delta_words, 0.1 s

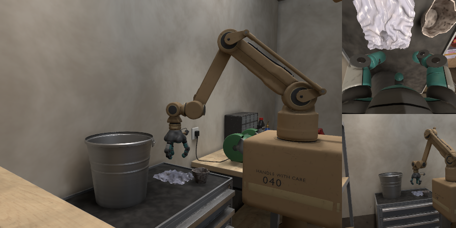R 20 302 1164, 1 100 -1, 37 -1 -93, 62, tips 0 -41 119, 36 21 119, -36 21 119. Camera 445, 0 9 100, 100 0 0

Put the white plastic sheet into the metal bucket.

R left 7 down 2 away 20 tipaway 0 open 1t500500500i500500500m500500500
